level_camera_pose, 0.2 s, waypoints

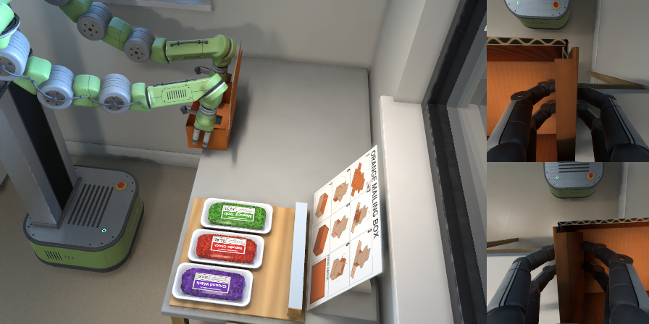R -135 1286 1237, -21 98 3, 14 0 99, 28, tips 18 -15 147, 18 29 147, -18 32 147, -18 -14 147. L -96 1306 1486, -15 99 6, 13 -4 99, 3, tips 18 4 144, 18 -15 144, -18 -14 143, -18 5 145. Base. Camera 2104, 1 75 66, 100 -1 0
R466821559479598503514500599028t500500500i500500500m500500500r500500500 L476826621485599506513496599003t500500500i500500500m500500500r500500500 B500500500

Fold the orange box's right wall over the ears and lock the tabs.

R467822559480598502514500599003t500511495i500479494m500480495r500519492 L475830622480598506514496599000t500479487i500531483m500528485r500469478
